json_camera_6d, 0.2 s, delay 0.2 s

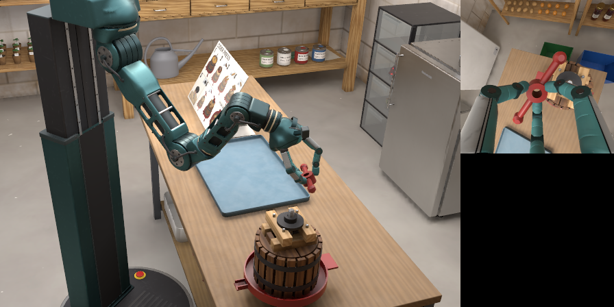R 195 56 1452, 46 87 19, -89 45 11, 29, tips 0 -24 151, 20 11 150, -19 11 151. Base. Camera 1143, 2 -86 -52
{"arm": {"position": [0.195, 0.056, 1.452], "rotation": [-0.009, 0.214, -0.977, -0.888, 0.448, 0.107], "gripper": 0.029, "thumb": [0.000, -0.024, 0.151], "index": [0.020, 0.011, 0.150], "middle": [-0.019, 0.011, 0.151]}, "base": [0.000, 0.000, 0.000]}

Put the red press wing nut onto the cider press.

{"arm": {"position": [0.179, 0.074, 1.437], "rotation": [0.065, 0.254, -0.965, -0.950, 0.313, 0.019], "gripper": 0.015, "thumb": [0.001, -0.007, 0.143], "index": [0.003, -0.006, 0.138], "middle": [-0.005, 0.000, 0.143]}, "base": [0.000, 0.000, 0.001]}
